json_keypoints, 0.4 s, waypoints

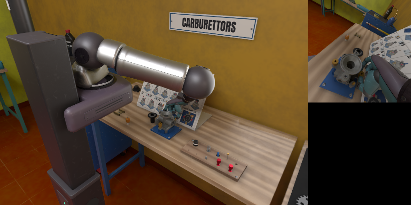R 431 -53 50, -21 1 -98, 6 100 0, 3, tips 11 34 106, 20 60 109, 7 45 63, -10 43 56, -22 42 51. Base. Camera -316 -592 657, 66 58 -48, 65 -76 -2
{"arm": {"points": [456.2, -54.5, 167.0, 430.2, -64.7, 49.7, 431.7, -41.5, 49.7], "thumb": [11.3, 34.1, 105.9], "index": [19.6, 59.9, 109.2], "middle": [6.7, 44.6, 63.0], "ring": [-10.1, 43.4, 55.8], "little": [-22.0, 42.1, 50.9]}, "base": [0.0, 0.0, 0.000]}

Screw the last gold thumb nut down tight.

{"arm": {"points": [456.4, -54.2, 166.6, 430.4, -62.8, 49.3, 431.7, -42.8, 49.3], "thumb": [23.3, 57.1, 90.9], "index": [23.4, 35.1, 90.0], "middle": [6.8, 44.7, 62.9], "ring": [-10.2, 43.7, 55.5], "little": [-21.6, 42.1, 51.0]}, "base": [0.1, 0.0, 0.000]}
